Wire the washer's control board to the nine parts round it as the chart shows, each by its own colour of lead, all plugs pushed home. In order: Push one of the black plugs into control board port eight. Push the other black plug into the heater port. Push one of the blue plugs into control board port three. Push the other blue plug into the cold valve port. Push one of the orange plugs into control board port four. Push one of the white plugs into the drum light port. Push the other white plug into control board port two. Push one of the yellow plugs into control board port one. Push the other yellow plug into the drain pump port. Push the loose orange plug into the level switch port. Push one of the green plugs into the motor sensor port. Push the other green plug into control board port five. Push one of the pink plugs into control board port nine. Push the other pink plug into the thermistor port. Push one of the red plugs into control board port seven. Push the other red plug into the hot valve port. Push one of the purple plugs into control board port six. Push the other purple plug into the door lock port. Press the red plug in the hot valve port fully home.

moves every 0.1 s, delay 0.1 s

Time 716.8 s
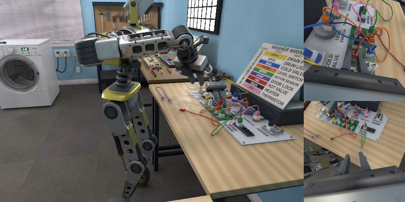C523 R545565443538581544575500434028e452530415 L599621527514567427402501481017e555561625

hold
L500498501
hold
L500498501500500500511
hold
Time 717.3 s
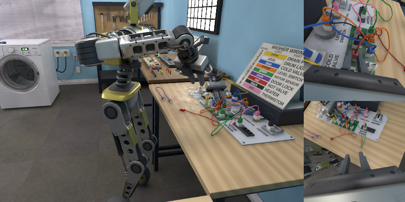C523 R545565443538581544575500434028e452530415 L599621527514567427402501481017e555561625

hold
hold
hold
hold
L497491510511500502500
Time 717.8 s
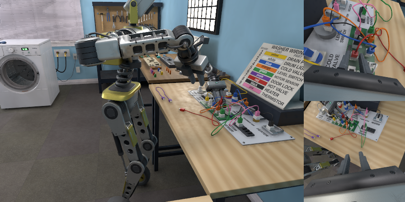C523 R545565443538581544575500434028e452530415 L599621528514567427402500481028e555561626

L495482519522500504500
L497480520527500505500e515461490
L497482517526500505500
L499466511516500503500
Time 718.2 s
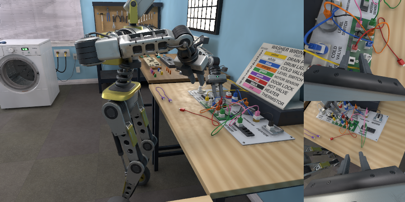C523 R545565443538581544575500434028e452530415 L597614535510587451402500481028e559550624

L499448505
L499439506e499473509
L498440510499500500500e496473515
L496446521497500500500e489479525
